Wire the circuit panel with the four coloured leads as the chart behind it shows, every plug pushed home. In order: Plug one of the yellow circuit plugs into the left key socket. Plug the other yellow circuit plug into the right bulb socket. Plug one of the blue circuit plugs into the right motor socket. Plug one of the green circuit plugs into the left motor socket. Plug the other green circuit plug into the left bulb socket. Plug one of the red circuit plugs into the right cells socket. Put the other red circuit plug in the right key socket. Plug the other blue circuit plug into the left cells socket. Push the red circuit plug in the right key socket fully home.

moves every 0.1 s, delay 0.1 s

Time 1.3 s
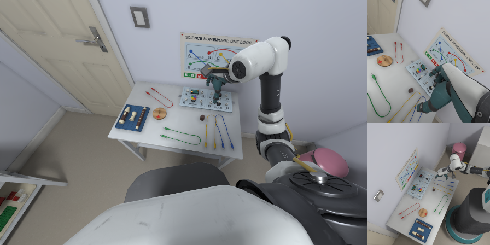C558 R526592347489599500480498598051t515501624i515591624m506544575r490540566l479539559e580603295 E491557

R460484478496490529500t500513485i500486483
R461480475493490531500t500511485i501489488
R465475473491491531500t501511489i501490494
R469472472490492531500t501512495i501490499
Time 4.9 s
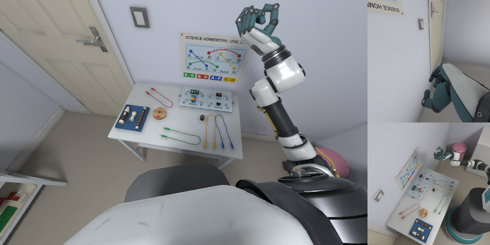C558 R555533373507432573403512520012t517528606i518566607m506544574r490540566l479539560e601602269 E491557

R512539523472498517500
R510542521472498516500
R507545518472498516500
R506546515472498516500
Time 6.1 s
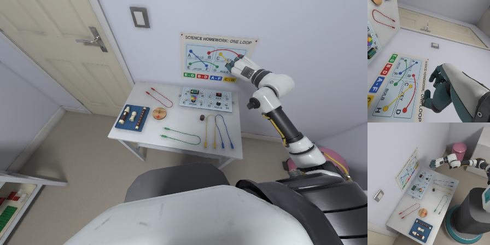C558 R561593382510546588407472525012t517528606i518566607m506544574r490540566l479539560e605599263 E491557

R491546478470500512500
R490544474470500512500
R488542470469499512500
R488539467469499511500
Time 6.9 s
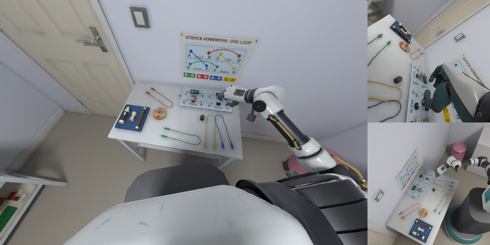C558 R552627356488595527415476547012t517528606i518566607m506544574r490540566l479539560e609595260 E491557

R487521453468498508500
R488517451468498508500
R488512450468497507500
R489508448468497506500
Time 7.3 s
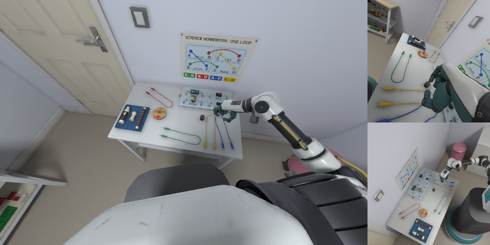C558 R547635336477596486416488553012t517528606i518566607m506544574r490540566l479539560e611593258 E491557

R491504454472497505500
R493501463478497504500
R496499477486498503500
R498499490493499501500
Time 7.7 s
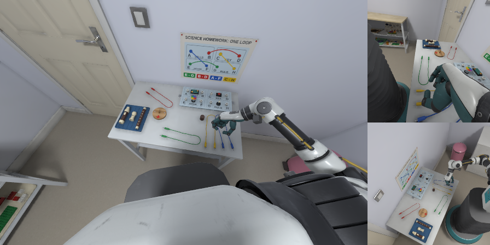C558 R545636320473586457414499552012t517528606i518566607m506544574r490540566l479539560e612592257 E491557

R499499498
hold
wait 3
R498498500
hold
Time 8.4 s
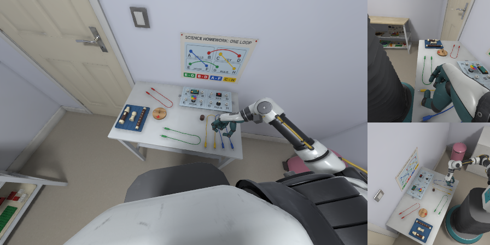C558 R545636319473585455414500552012t517528606i518566607m506544574r490540566l479539560e611592257 E491557

hold
hold
R499500500
R499505500e501504501
R499514499e503510502
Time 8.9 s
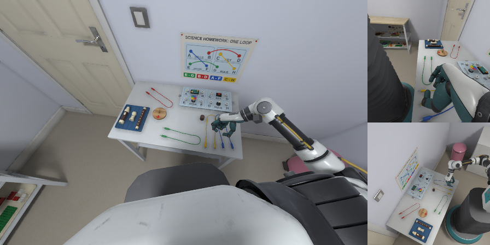C558 R544636319473585455414500552012t517528606i518566607m506544574r490540566l479539560e611593257 E491557

R499523499499500500500e503517502
R499527500e503520502
R499525501e504517503
R498519501e509509505
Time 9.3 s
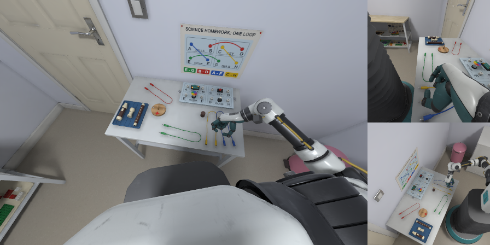C560 R545637316473584454414500552012t517528606i518566607m506544574r490540566l479539560e612591255 E491557

R498511500501500500500e513498506
R499503500
hold
R499497499
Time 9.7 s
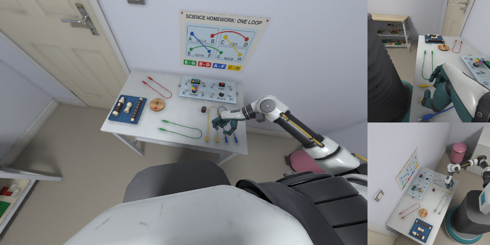C561 R545634314473585455414500552012t517528606i518566607m506544574r490540566l479539560e616585254 E491557

hold
hold
R501512499
R502524498
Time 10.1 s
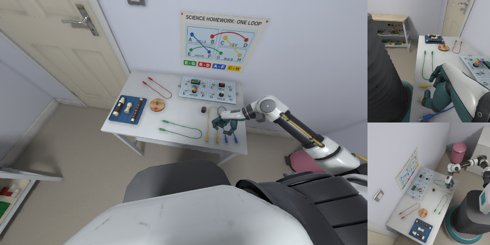C561 R545635314473585455414500552012t517528606i518566607m506544574r490540566l479539560e615586254 E491557

R503535497
R502537497
R501533498
R500524499
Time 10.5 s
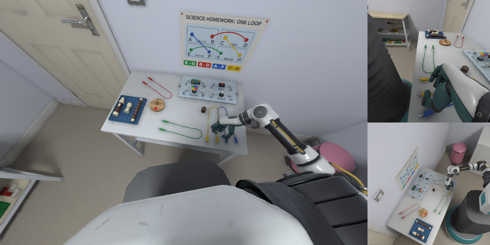C561 R546649313472585455414500552012t517528606i518566607m506544574r490540566l479539560e607600249 E491557

R500512499
hold
hold
R499499500
hold
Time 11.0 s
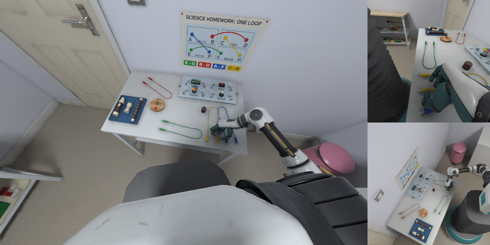C561 R547653313473585455414500552012t517528606i518566607m506544574r490540566l479539560e604603248 E491557

hold
R499500500
R499502499
R499504499
R499505499
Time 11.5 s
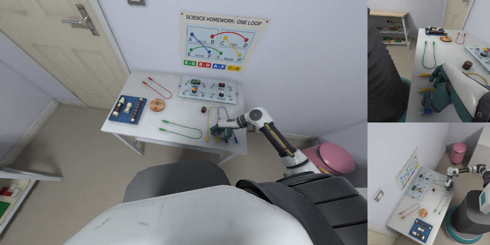C561 R547653313472585455414500552012t517528606i518566607m506544574r490540566l479539560e603603248 E491557

R499506499
R499505499
R499504499
R499503500
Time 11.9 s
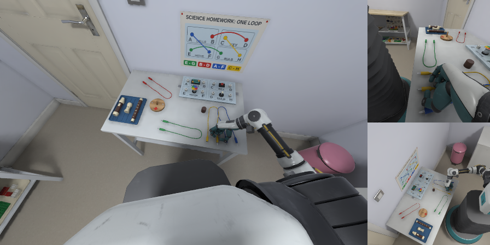C561 R547656313472585455414500552012t517528606i518566607m506544574r490540566l479539560e602605248 E491557

R499504500
R499504500
R499505500
R499505500
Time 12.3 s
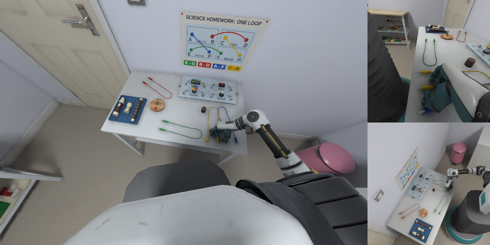C561 R547658313472585455414500552012t517528606i518566607m506544574r490540566l479539560e600607247 E491557

R499505499
R499498499
hold
Rt500499501
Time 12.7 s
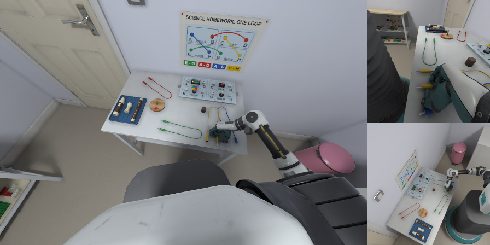C561 R547658313473585455414500552012t517528606i518566607m506544574r490540566l479539560e600607248 E491557

hold
hold
hold
hold
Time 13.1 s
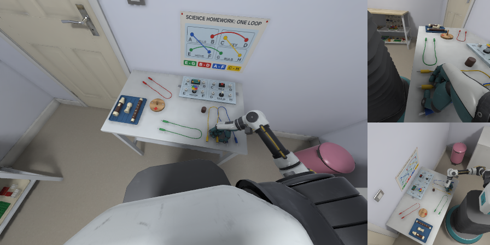C561 R546658313473585455414500552013t517527607i518566607m506544574r490540566l479539560e600607247 E491557

R500499500
Rt500505500i500495501
hold
R499499499499500500500i500495500
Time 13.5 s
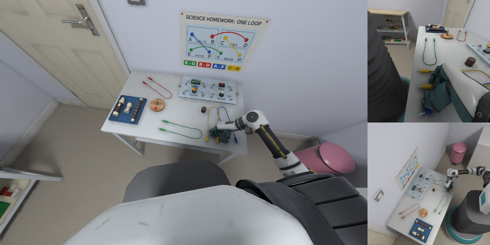C561 R547658313473585455414500552009t517529607i518564608m506544574r490540566l479539560e600607247 E491557

Rt500502500i501494500
Ri501494500
R499500500t500502500i501495500
Rt500499499i500499499
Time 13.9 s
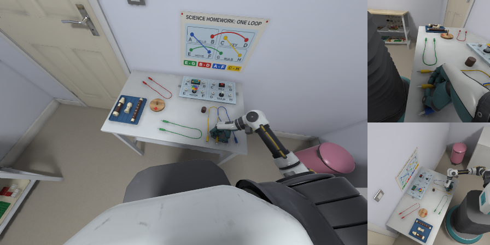C561 R547658313472585454414500552003t517532607i518558609m506544574r490540566l479539560e600607248 E491557

Rt500503498i500496498m500500499r500500499l500500499
Rt500506497i501493496m500500497r500500497l501500497
Rt501508497i502491496
Rt501508497m500500497r500500497
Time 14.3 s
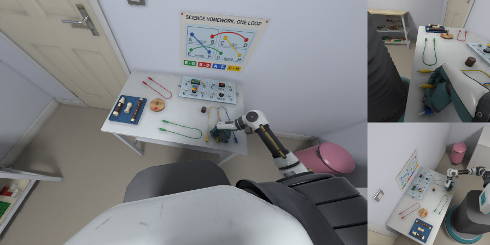C561 R546659313472585454414500552001t517533606i519556607m506544572r490540564l479539558e599608248 E491557

Rt501508496m500500497r500500497l501500497
Ri501493496m500500497
Ri501492496m500500497r500500497
R499492501502500499500t501512494i501489494m500500497r500501497l500500498
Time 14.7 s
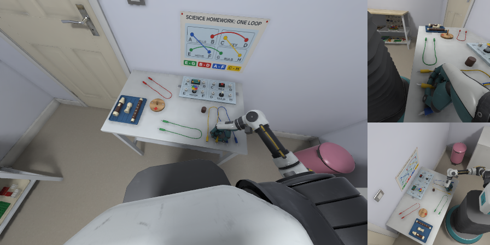C561 R547659313473585454414500552001t518534606i520555607m506544569r490540561l479539555e599608248 E491557

R499480505505499498500t501513493i501488493m500500497l500500498
R500467515512498495500t501511494i500489494m500500497r500501497l500501498
R501459528519496493500t501507496i498493497m500500497
R501458540525496491500t501506497i498495498r500501498l500501499
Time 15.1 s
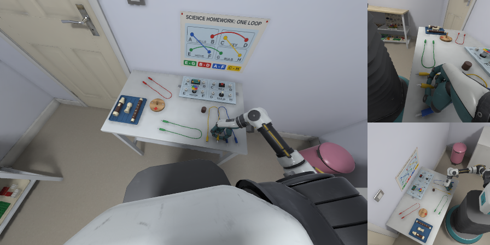C561 R547651317477590463413499550000t517534607i522554608m506544565r490541558l479540552e605601250 E491557

R501462548527495490500m500501498l500501499
R501468553528495490500r499501499
R501474556527495490500t500507496i501493495r499501499l500501499
R502479557527495490500i501492495r499502499
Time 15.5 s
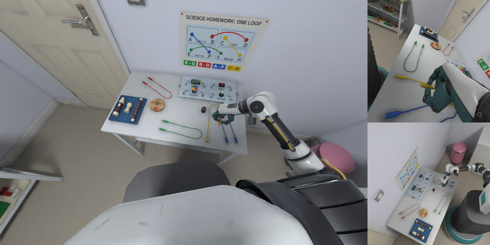C561 R548638337491599495410494543001t518534607i519555608m506545563r490542556l478541551e601604258 E491557

R502482558527495490500t500509495i502491494
R502485558527496490500t500510495i502490494r500501500
R502488558527496490500t500511494i502489493
R502490559527495490500t500512493i503488492
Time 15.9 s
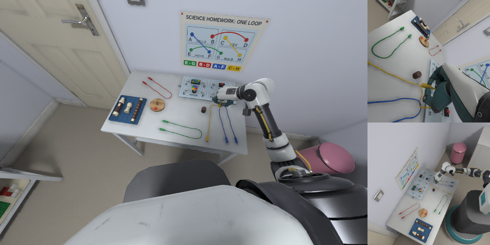C561 R550631361503595530407492535001t518534607i519555608m506545563r490543556l478541551e586613269 E491557

R502493559527495490500t500513493
R502496560527495490500
R502499560527496490500i503487492
R502503559527496490500
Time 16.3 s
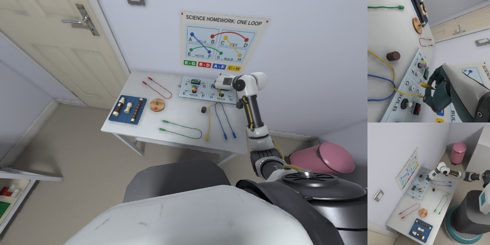C561 R552629385511578561404494525000t517534606i519555608m506545563r490543556l478541551e573616279 E491557

R502508557526496491500
R503513550523496492500
R502516539519497493500
R502518525514498495500
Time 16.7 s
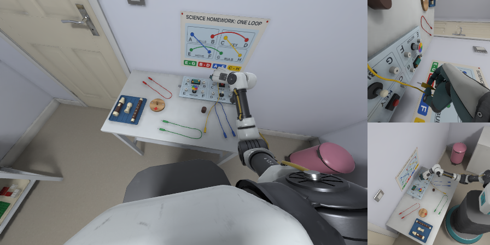C561 R553631407515554583402498519000t517534606i519555608m506545563r490543556l478541551e565614287 E491557

R501520515508499497500
R501518508504500499500t500512494i503487491
R499514503t499508496i502490494
R499508500t499505498i502493496
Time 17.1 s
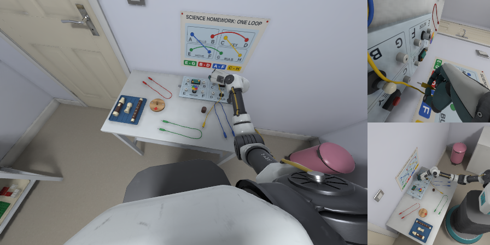C561 R554638414516544588402500517000t517534606i519555608m506545563r490543556l478541551e563613289 E491557

hold
Ri501493496
hold
hold
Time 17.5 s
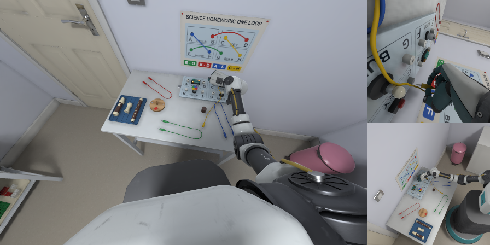C561 R554640414516544588402500518001t516534607i519555608m506545563r490543556l478541551e563613289 E491557

hold
hold
R500497498
hold
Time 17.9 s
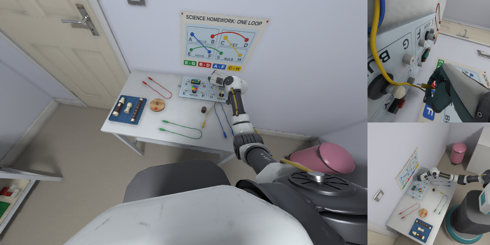C561 R554640414516544588402500518001t516534607i519555608m506545563r490543556l478541551e563613289 E491557

hold
hold
hold
hold
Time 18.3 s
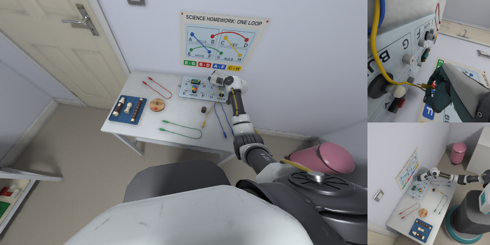C561 R554640414516545588402500518001t516534607i519555608m506545563r490543556l478541551e563613289 E491557

R499500499502500501500
R498501500504499502500
R498503500505499503500
R498502501505500503500
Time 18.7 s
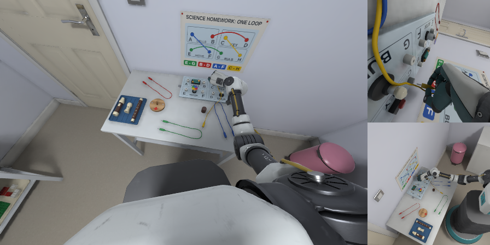C561 R554641414514542590401497517001t516534607i519555608m506545563r490543556l478541551e564613289 E491557

R499501500503500502500
hold
hold
hold
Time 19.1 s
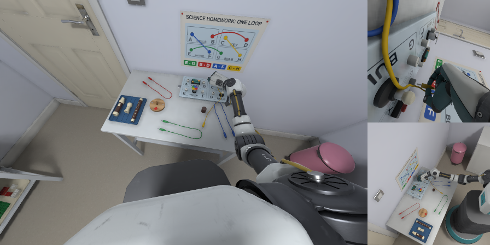C561 R553641414513539591402494517001t516534607i519555608m506545563r490543556l478541551e564613289 E491557

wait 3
R499498498
R498499498
R499502498
R499503499
R500502499
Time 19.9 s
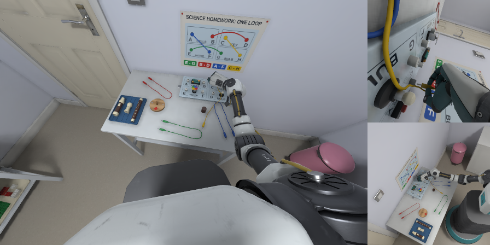C561 R553642414513539591402495517001t516534607i519555608m506545563r490543556l478541551e564614288 E491557

R499500498
R500500497
R501501497
R501502497
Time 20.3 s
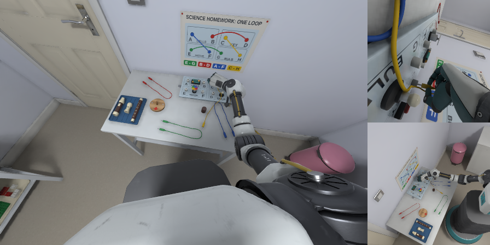C561 R553643414513539591402494517001t516534607i519555608m506545563r490543556l478541551e564614288 E491557

R501503498
R500504498t500506496i502492494
R500505498t501508496i502490493
R500506498t501508496i502489493
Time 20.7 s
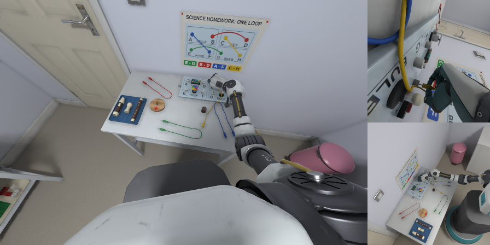C561 R554644414513539591402494517001t515534606i519555608m506545563r490543556l478541551e564614288 E491557

R500506498t502509496i502488492
R500505498t503510495i502487491
R500504498t503511495
hold
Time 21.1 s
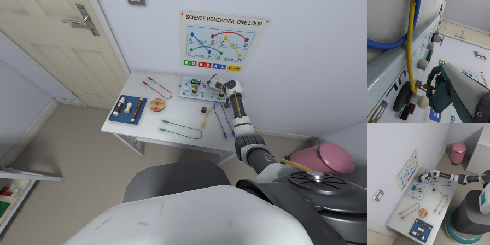C561 R554646414513539591402494517001t514535606i520556609m506545563r490543556l478541551e565614288 E491557

Ri503486490
hold
hold
R499500498500500500500t502506497i502492495
R499499498t500501500i500499500
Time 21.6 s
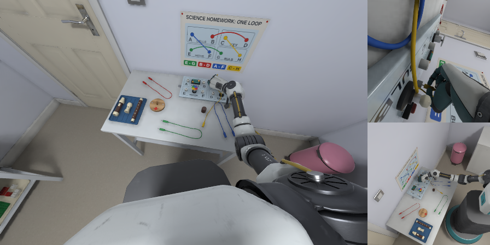C561 R554646414513539591402495517001t514534606i519556609m506545563r490543556l478541551e564614288 E491557

R500498499t500498500i500502500
R500496499t500495501i499504500
R499491501499500498500t500495501i499504499
R499485502498500497500t500498500
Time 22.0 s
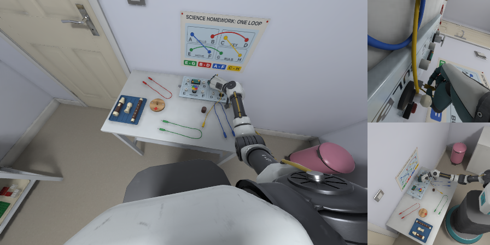C561 R554646413513539591402495517005t513531607i518558609m506545563r490543556l478541551e564614288 E491557

R499482503497500496500t502501499i500503499m500499505r500498503l500500503
R500484502497500497500t503502499m500498507r500499503l500499503
R499489501t503502500m500498508r500498506l501498506
Rt502501500m500500506r500499504l500499503
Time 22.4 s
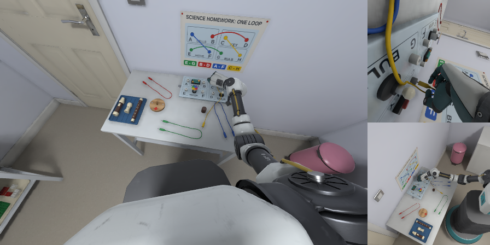C561 R554641414515542590401499517006t515531606i518562608m506543568r490542559l478541553e563613290 E491557

Rm500501505
Rt501500500m500500502r500500502l500500502
Rm500501502r500500502
Rt500505500i500495500r500499504l501499503
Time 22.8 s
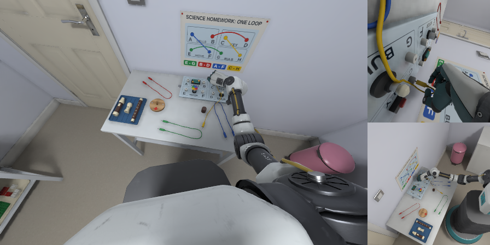C561 R554641415515542589401500517006t517532607i518562608m506543573r490541563l478540557e563613290 E491557

R500498498t500505500
R500498498500501499500i500495500
Ri501495500
R499499499i500495500
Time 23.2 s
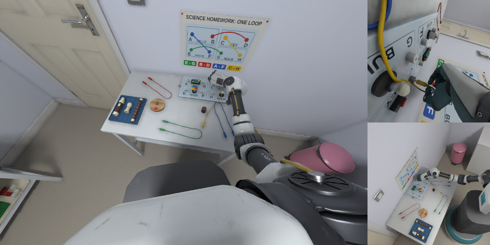C561 R554641414516542589402500518000t517537607i518557608m506544574r490540566l479539559e563613289 E491557

Rt500496500i500495500
R499501499t501501498i501497498
R498503498t502509495i502491495m500500497r500501498l500501498
R498504498t502516492i503487491r500500497l501500497
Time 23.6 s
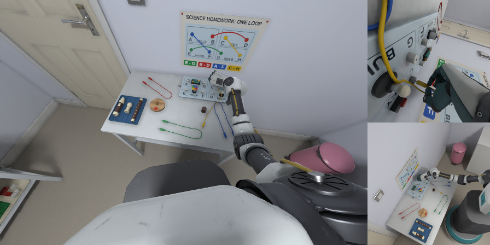C561 R554641415516542589402500518000t518536606i519553607m506544574r490540566l478539559e563613289 E491557

R499506497t502516491i503486490m500500497l501501497
R500509497t502516490i503485489m500500497r500500497l501501497
R500511496m500500497r500500497
R500512496m500500497l500500498
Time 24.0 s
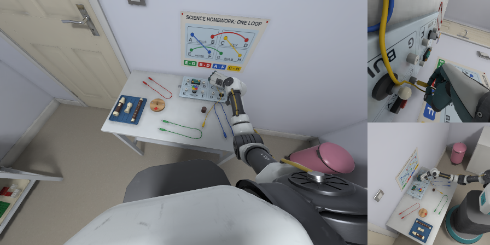C561 R554641415516541590402500518000t517538605i519553608m507544570r490540562l479540555e563613290 E491557

R500514496t503516491m500500497r500500497l500500498
R500516496498499500500
R500515496i504484489m500500497r500501497l500501498
R500516495
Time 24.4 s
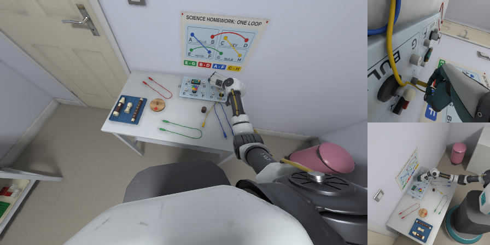C561 R554643415516541590401500517000t517538606i519553608m507544566r490540559l479540553e563613290 E491557

R500519495m500500497r500501498l500501498
R500520495
hold
R499500501500500500500t503516490m500501499r500501499
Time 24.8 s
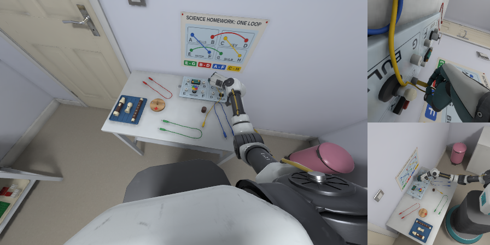C560 R555643416516540590402499517000t517538606i519553608m507544563r490541557l478541551e563613291 E491557

hold
hold
Rr499501499
hold
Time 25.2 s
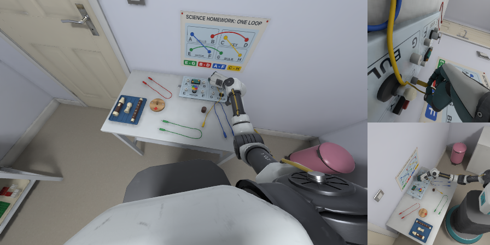C561 R554642415516540590402499517000t517538605i519552607m507545563r490542556l478541551e563613289 E491557

hold
R499499499t503514492i503487491r500501500
R499497498t502506496i501496496m500499504r500498502l501499503
R499496496t501495500i499508500m500497506r500498507l501498507
R498494492t500490503i498514501m500499510r500497507l500498505
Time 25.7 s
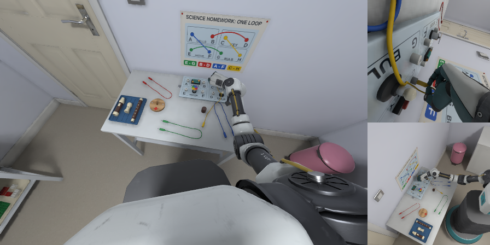C561 R554642414516540590402499517000t517537605i519554607m507544566r490541559l479540554e563613289 E491557

R497491485t500488503i498514501r500499507l500499503
R496489478t500492501i499508500l500500502
R495486474t500498499i500502500m499500502
R495486473
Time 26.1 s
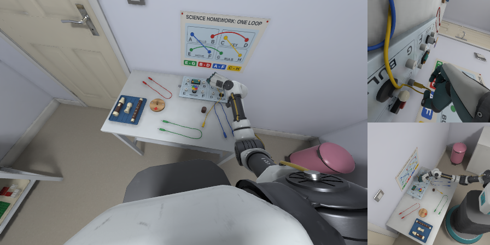C561 R553639408516540590402499517013t517527607i517567607m506544573r490540565l478539558e565617282 E491557

R495488476l501500502
R496491481
R498494490
R499497496
